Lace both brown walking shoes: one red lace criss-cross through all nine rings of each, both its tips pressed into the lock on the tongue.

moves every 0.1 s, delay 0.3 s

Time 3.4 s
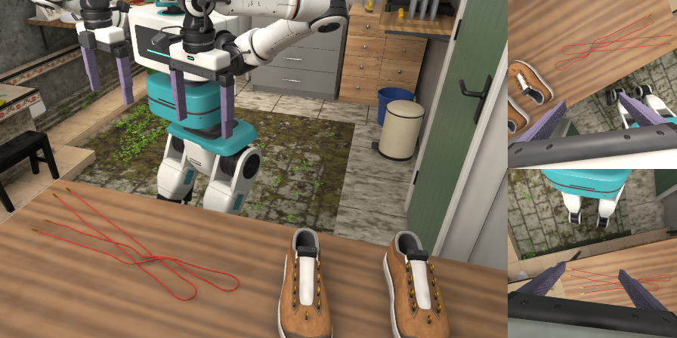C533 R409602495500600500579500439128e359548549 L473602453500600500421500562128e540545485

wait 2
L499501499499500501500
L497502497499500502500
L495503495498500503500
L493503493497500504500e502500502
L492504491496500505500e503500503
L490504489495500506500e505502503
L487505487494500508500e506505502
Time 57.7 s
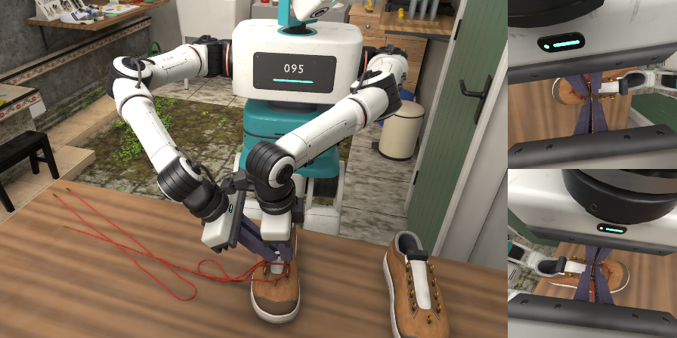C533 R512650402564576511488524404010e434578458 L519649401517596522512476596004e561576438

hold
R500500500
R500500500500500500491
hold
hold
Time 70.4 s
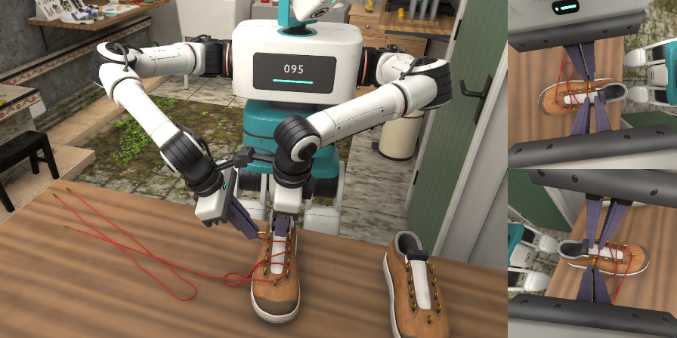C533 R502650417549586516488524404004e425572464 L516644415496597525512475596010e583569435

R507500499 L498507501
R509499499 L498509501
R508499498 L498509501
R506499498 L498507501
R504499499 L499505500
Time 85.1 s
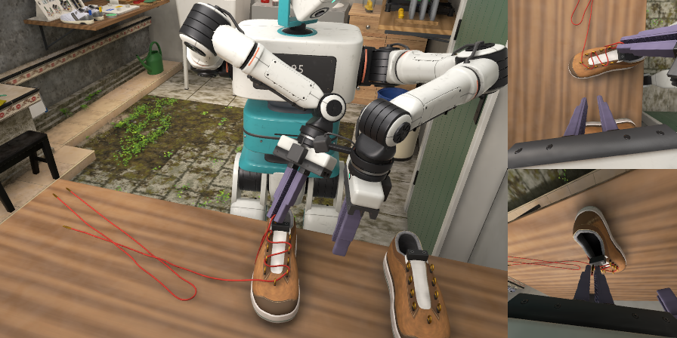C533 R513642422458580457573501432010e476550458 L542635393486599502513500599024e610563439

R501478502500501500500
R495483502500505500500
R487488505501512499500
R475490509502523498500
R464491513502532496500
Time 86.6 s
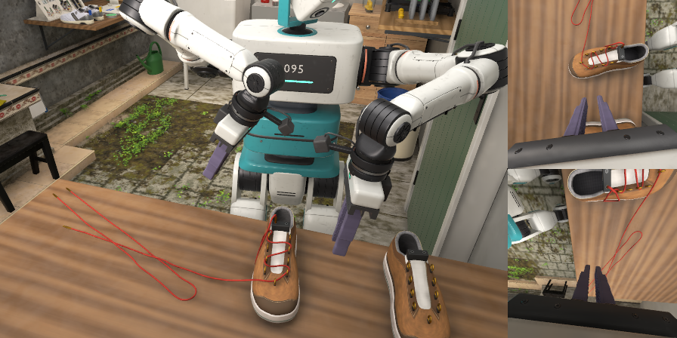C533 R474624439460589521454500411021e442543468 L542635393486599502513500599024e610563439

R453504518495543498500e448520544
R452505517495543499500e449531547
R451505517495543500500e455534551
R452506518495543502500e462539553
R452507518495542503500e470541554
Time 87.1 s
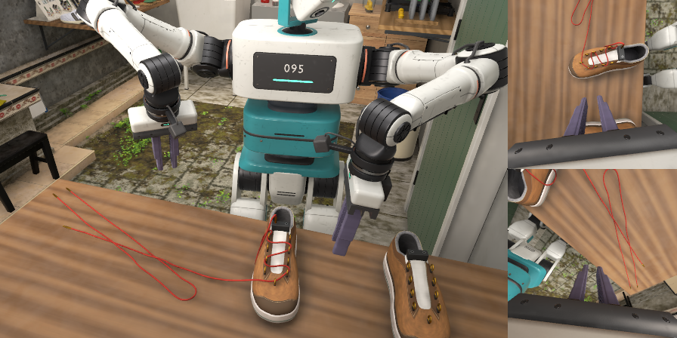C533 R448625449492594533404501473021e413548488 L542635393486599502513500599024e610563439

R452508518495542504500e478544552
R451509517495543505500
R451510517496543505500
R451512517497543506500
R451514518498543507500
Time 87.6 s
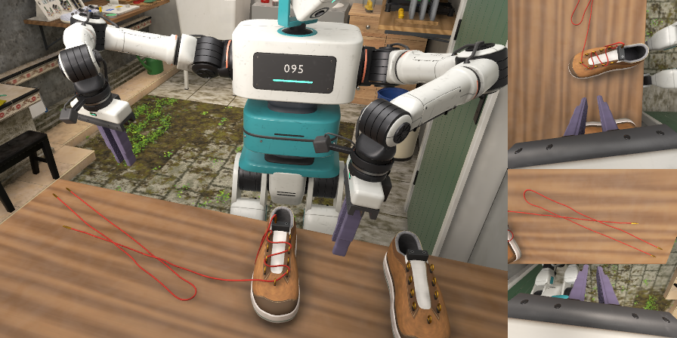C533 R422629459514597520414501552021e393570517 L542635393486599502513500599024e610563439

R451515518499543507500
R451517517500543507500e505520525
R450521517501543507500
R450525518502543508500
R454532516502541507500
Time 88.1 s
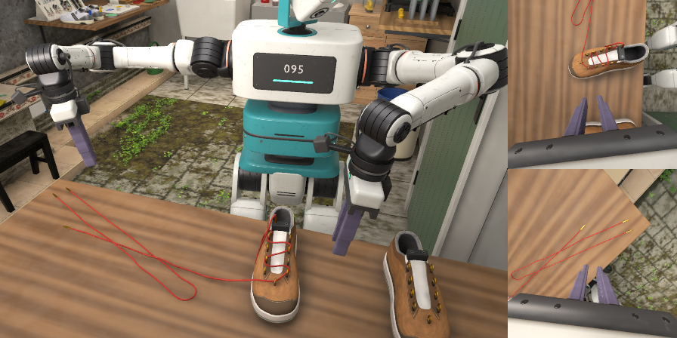C533 R396636468514599502480501598021e392591538 L542635393486599502513500599024e610563439

R459537514502536506500e504508510
R469538510502526505500e502506504
R480535506502516504500e501503502
R489526503501508502500
R494515501500504501500
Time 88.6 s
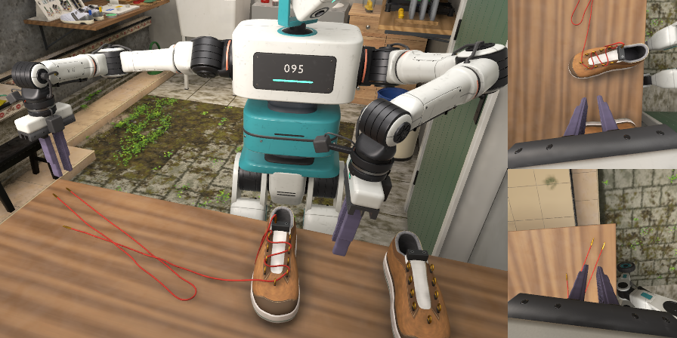C533 R371652477503600499554499584021e395598548 L542635393486599502513500599024e610563439

R497506500
R499502500
hold
hold
hold
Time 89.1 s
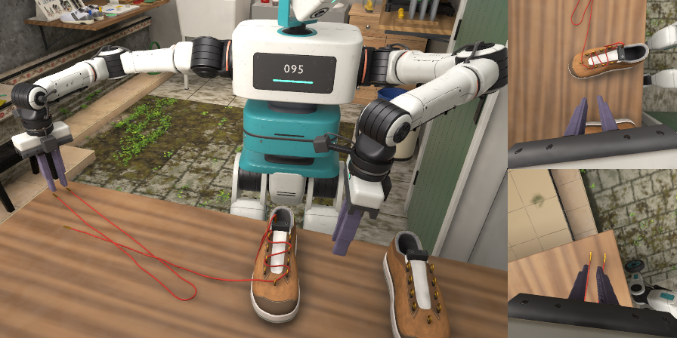C533 R365664479501600500568500574021e395598548 L542635393486599502513500599024e610563439

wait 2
R497504500500499500496
R494509500500498500500
R493514500500498500500e498492497
R494516500500498501500e498490498
R497515500e499494499
R499513500e499497498
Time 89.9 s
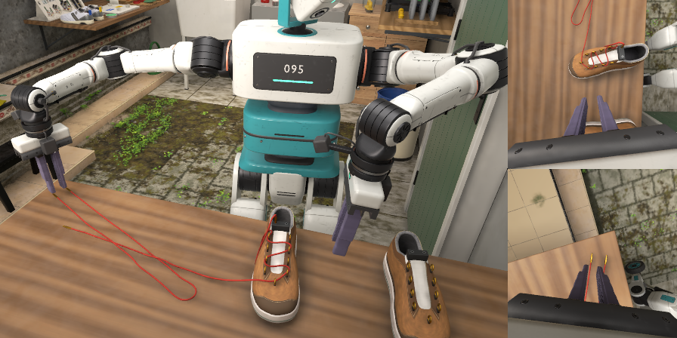C533 R364666479500600500566500575021e395598548 L542635393486599502513500599024e610563439

R499509499e500497500
R500506500
hold
hold
R500500500500500499490
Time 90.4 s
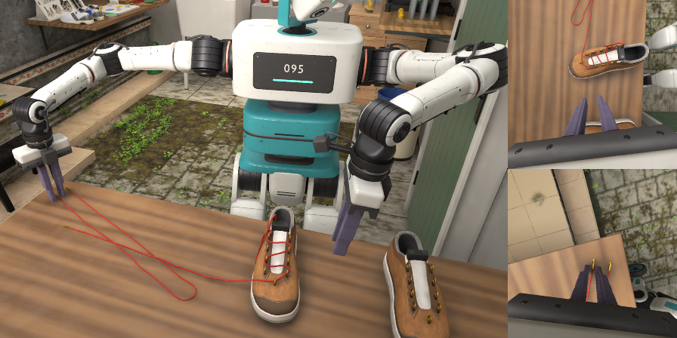C533 R362673479499600500565500576017e394594546 L542635393486599502513500599024e610562439

hold
hold
hold
hold
hold
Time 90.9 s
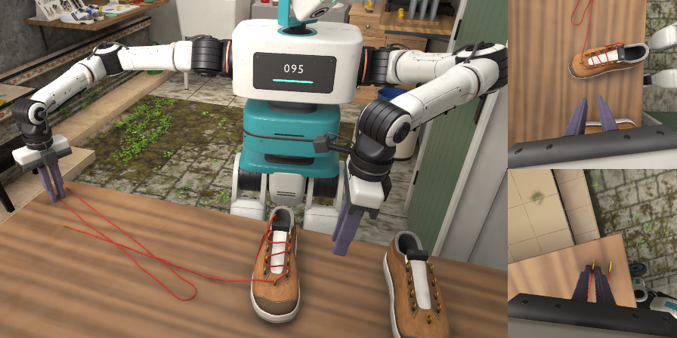C533 R362674479500600500565500576005e394594546 L542635393486599502513500599024e610563439

R500495500
R501488501
R501479501
R500472499
R495470493500498500500
R490473486500496500500
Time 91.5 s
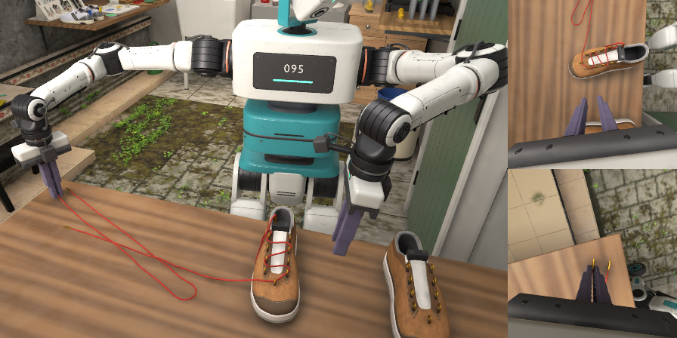C533 R363670480500600500565500576005e394594547 L542635393486599502513500599024e610563439

R486477479500493500500
R483481476500492500500
R482488474500492501500
R481496474500492501500
R481506474500493501500
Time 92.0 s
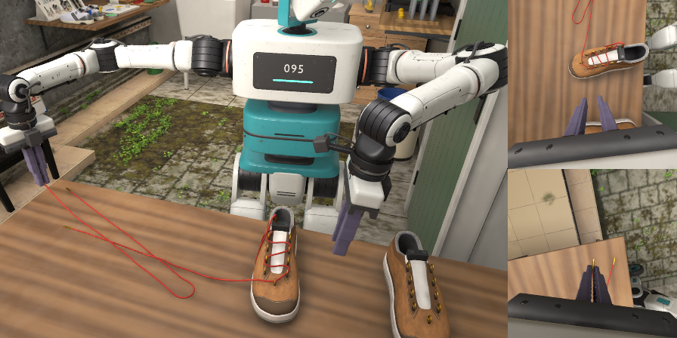C533 R358656473500600500559500581005e393591541 L542635393486599502513500599024e610563439

R481514475500495501500
R482519475500496501500
R485521477
R494524482500505500500
R503525488499512500500
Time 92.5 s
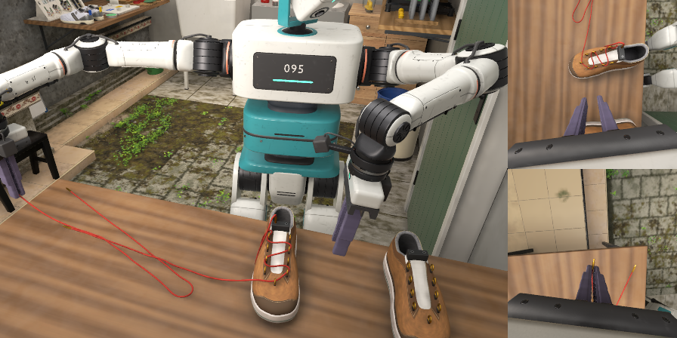C533 R348658459500600500549500587005e391582522 L542635393486599501513500599024e610562439

R508523493499515501500
R509520497500513501500
R506515499500508500500
R503509499500504500515
R501504500
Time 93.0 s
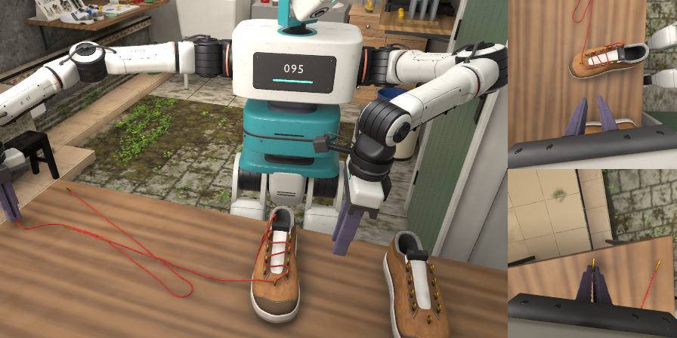C533 R348670451500600500561500579005e394584508 L542635393486599501513500599024e610562439

hold
hold
hold
hold
hold
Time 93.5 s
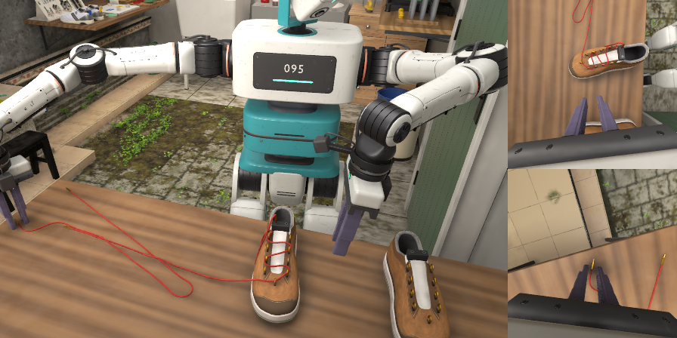C533 R349674451500600500566500575020e394585508 L542635393486599502513500599024e610563439

hold
R500499500
R500495500
R501490500
R505484499499499500500
R511480499500497500500
R520482498500495500500
R528487497500493500500
R532491497500492500500
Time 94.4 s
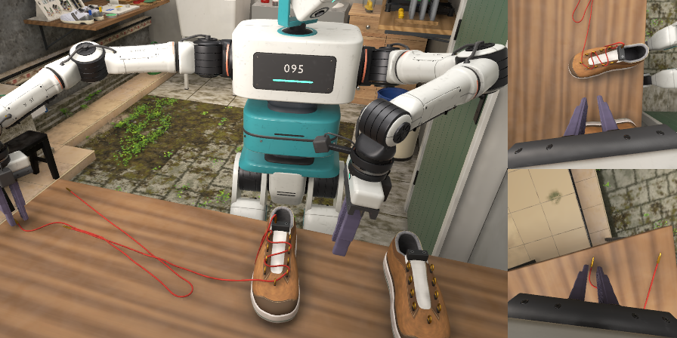C533 R350670451500600500565500576020e393584510 L542635393486599502513500599024e610563439

R533492497500492499500
R534495497501492499500
R534498497501491499500
R535502497500491499500
R534504497500492499500
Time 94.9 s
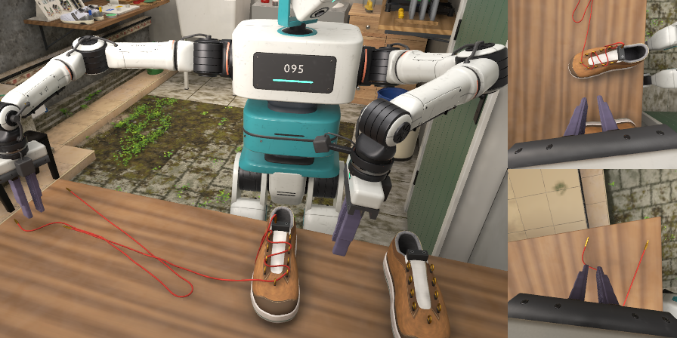C533 R364663450499600499555501583020e392583519 L542635393486599502513500599024e610563439

R531504497500493499500
R526504498500493500500
R519503499500495500500
R512501499500497499500
hold
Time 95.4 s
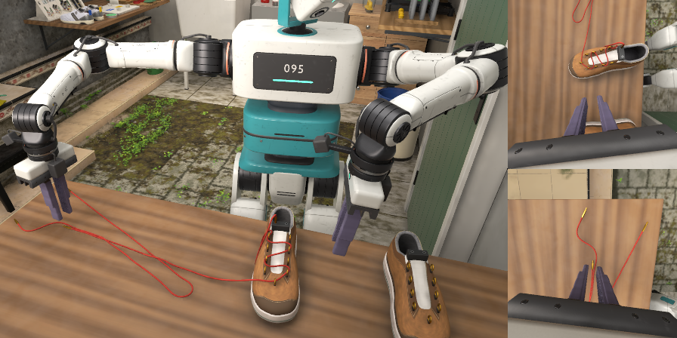C533 R383663448500600500542500591020e391583522 L542635393486599502513500599024e610563439

hold
R500501500
hold
hold
hold
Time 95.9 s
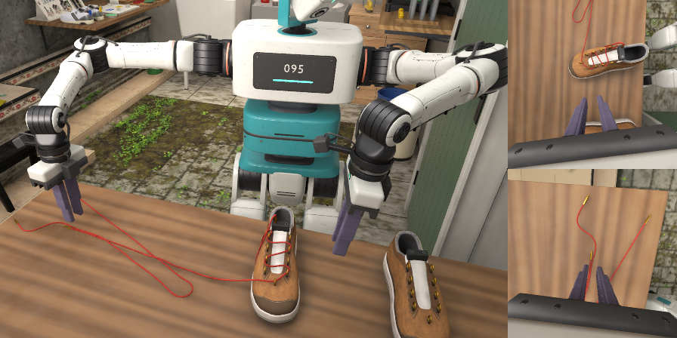C533 R388664448500600500537500593020e391584522 L542635393486599502513500599024e610563439

hold
R495499500500502500500
R488498501500504500500
R477497502500507500500
R467496503500509500500
R462496503500511500500e501496495
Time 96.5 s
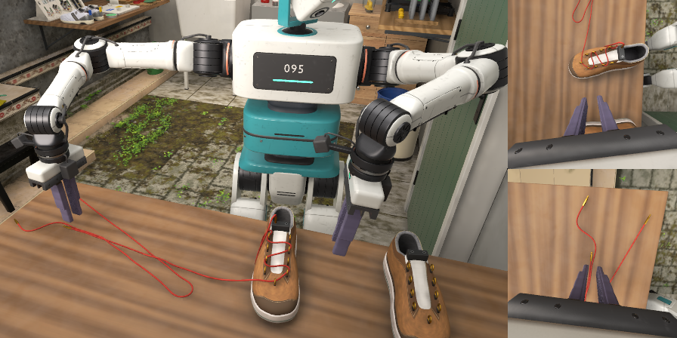C533 R387664448500600500538500592020e391584522 L542635393486599502513500599024e610563439

R461497503500512501500e501495493
R460500502500511501500e501497489
R461503503500511500500e502498487
R464504503500510501500
R469503502500509501500
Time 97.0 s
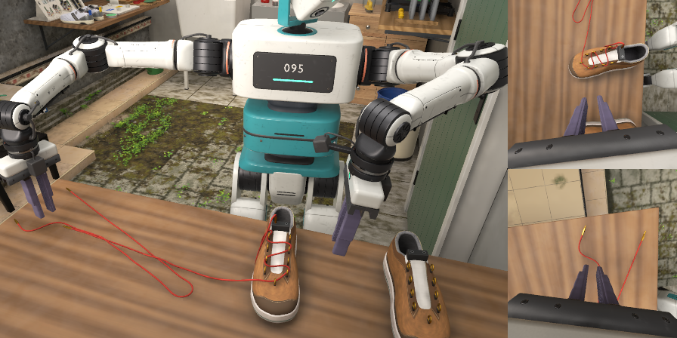C533 R368662449500600500555500583020e392582520 L542635393486599502513500599024e610562439

R479503501500507501500
R487502500500504501500
R494501500
R498500500
hold
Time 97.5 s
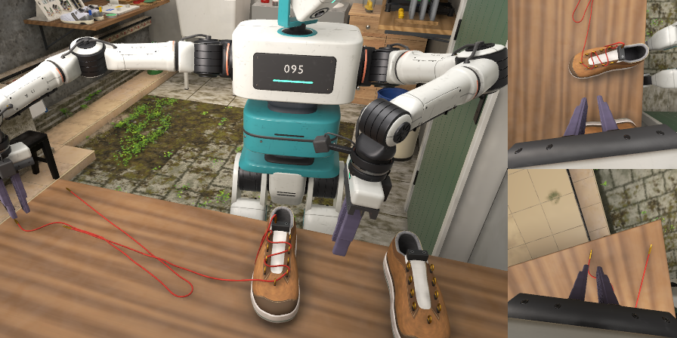C533 R353664450500600500568500573020e393582512 L542635393486599502513500599024e610563439

hold
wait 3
R497504501500501500496
R494509501
R494514501500501500500
R495516501500501500500
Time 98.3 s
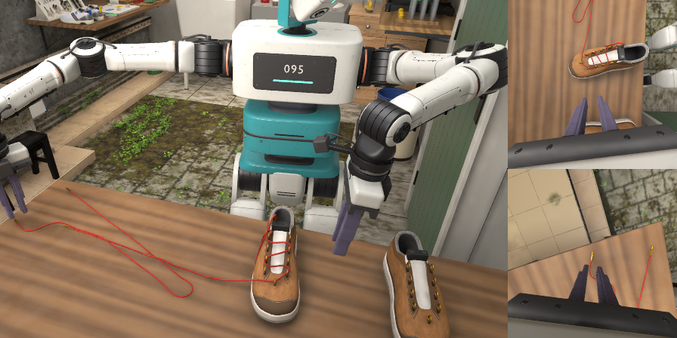C533 R351664450500600500568500573020e393582511 L542635393486599502513500599024e610563439

R497516500
R499513500
R500509500
R499506501
hold
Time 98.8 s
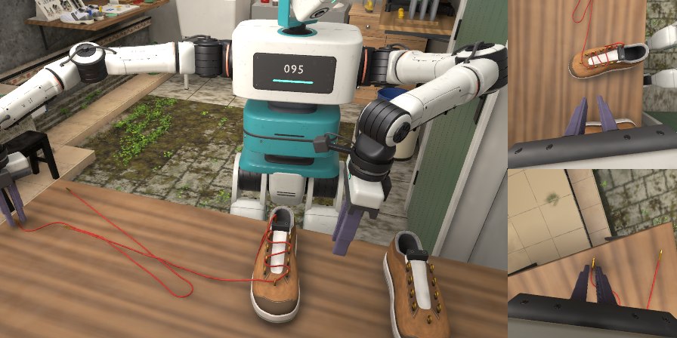C533 R349672450500600500569500572016e394585508 L542635393486599502513500599024e610563439

hold
R500500500500501500491
hold
R500500499500500500500
hold
hold
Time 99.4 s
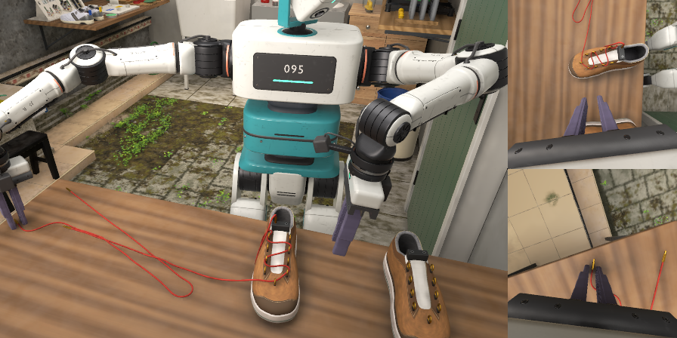C533 R349674451500600500570500572016e394586507 L542635393486599502513500599024e610563439

R500500501500500500497
hold
R500500500
R500500500500500500509
hold
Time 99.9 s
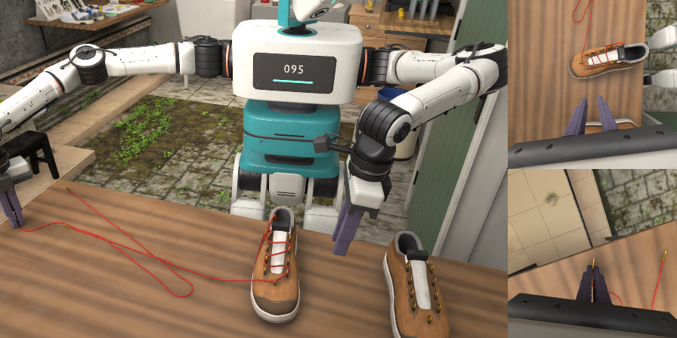C533 R349674451500600500570500572004e394586507 L542635393486599502513500599024e610563439

R500500500
hold
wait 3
R502495501
R505487503500499500500
R509475506
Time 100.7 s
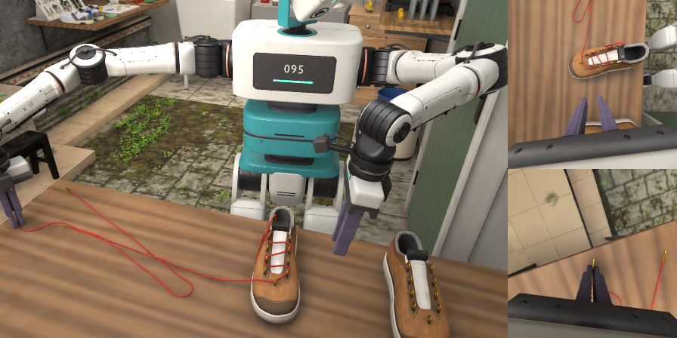C533 R349674451500600500570500572005e394586507 L542635393486599502513500599024e610563439

R514466508500499500500
R520461510
R525459509500499499500
R528458505501498499500
R530458501501497499500
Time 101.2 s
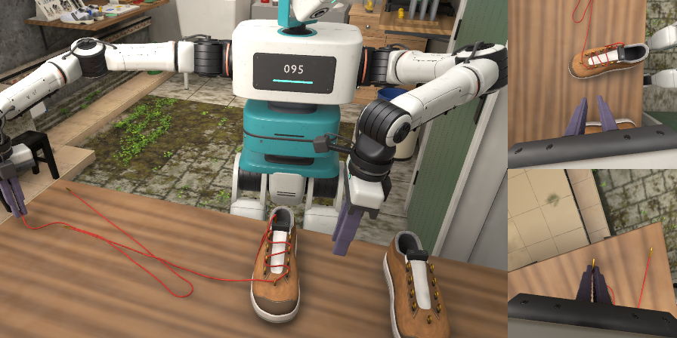C533 R353664453499600500569501572005e392583516 L542635393486599502513500599024e610563439

R530458496501494499500
R530458490501492499500
R530459484501491499500
R528460481501489499500e503480481
R526460477501487499500e505477477
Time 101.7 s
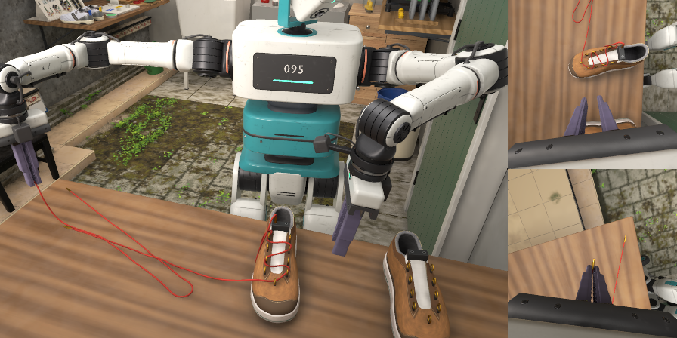C533 R367641455499600499565501576005e391582526 L542635393486599502513500599024e610563439

R523460474500486500500
R521465472500485500500
R517470469500484500500
R509483466500483500500
R500497464500483500500
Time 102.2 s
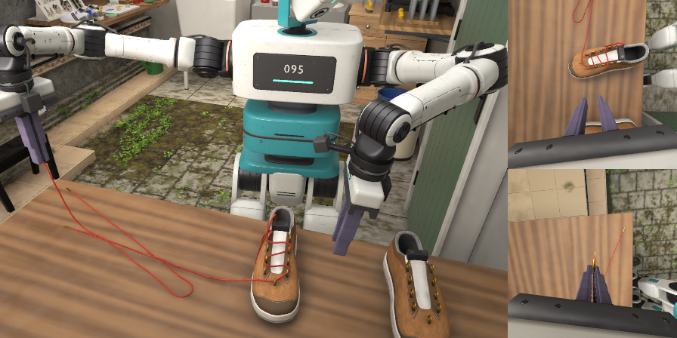C533 R382619444500600500547500588005e393572515 L542635393486599502513500599024e609563439

R492512469499486500500
R487522478499490501500
R482531490
R480537500499501500500
R479538507499505500500
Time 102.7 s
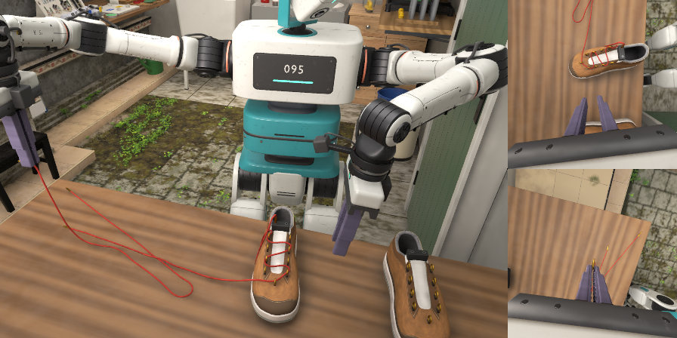C533 R385613426501600501519499598005e400565497 L542635393486599502513500599024e609563439

R478536511499507500500
R477535513500509500500
R476534514500510500500
R476533516500510501500
R477532518500510501500e495509513
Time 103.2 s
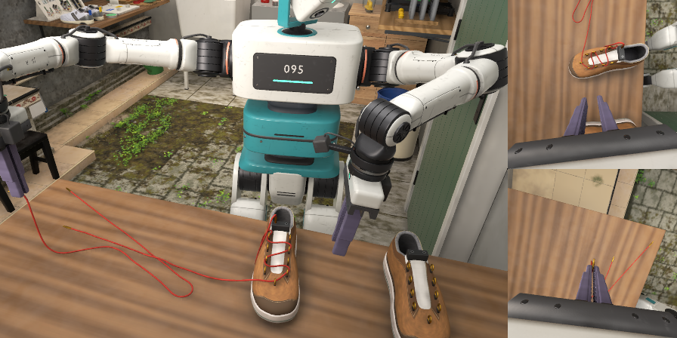C533 R375632426500600500520500598005e398572497 L542635393486599502513500599024e610563439

R477532520500511500500e496508513
R478531521500511500500
R479531521500510500500
R480531520499509500500
R483531519500508501500
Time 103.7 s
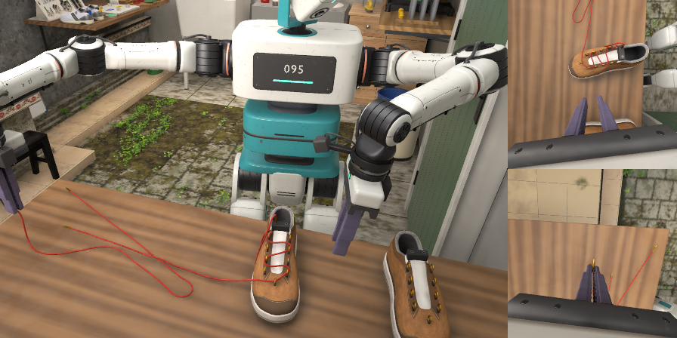C533 R362650435500600500539500592005e396578502 L542635393486599502513500599024e610563439

R486530517500507501500
R490526512500505500500
R493521509500503500500
R497514504
R499508502500501500515
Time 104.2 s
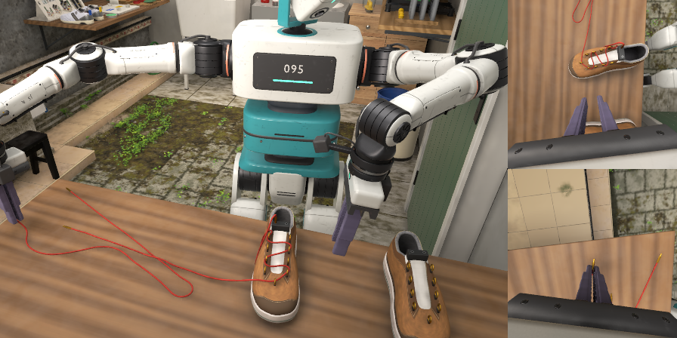C533 R352667446500600500554500584005e394585507 L542635393486599502513500599024e610563439

hold
hold
hold
hold
hold
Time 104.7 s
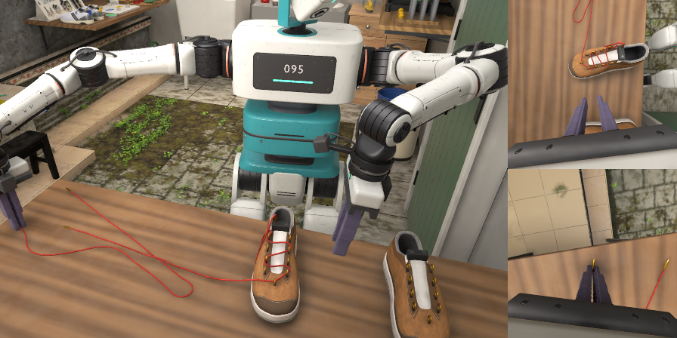C533 R350674449500600500557500582005e394587506 L542635393486599502513500599024e610563439

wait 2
R500495500
R501488500
R507482500500498500500
R515479500500497500500
R526481499500496500500
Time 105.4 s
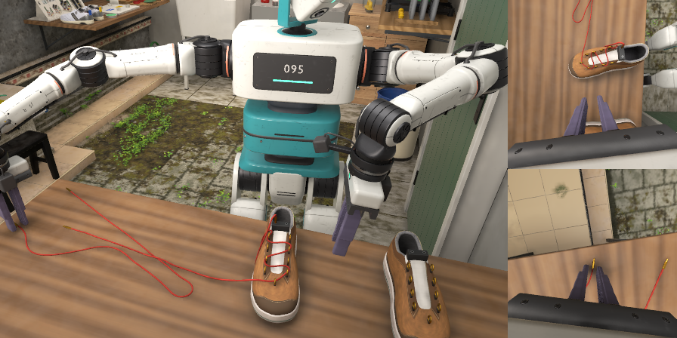C533 R350672448500600500556500583020e394587506 L542635393486599502513500599024e610563439

R534487499500495500500
R538492500500494500500
R539494499500493500500
R540498499500493499500
R540503499501493499500
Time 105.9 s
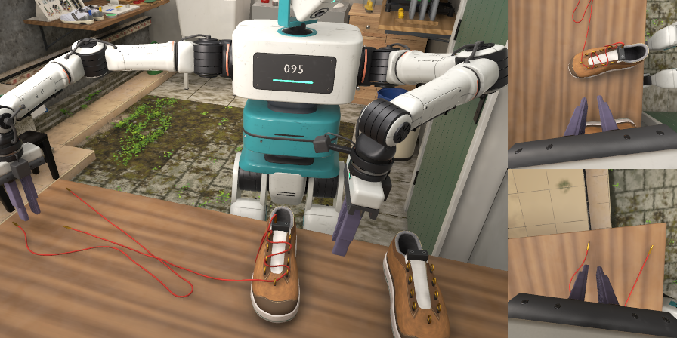C533 R363663448499600500550501586020e392584516 L542635393486599502513500599024e610563439

R536505499501494499500
R531504499500495499500
R522503500500497499500
R513502500500498499500
R506501500
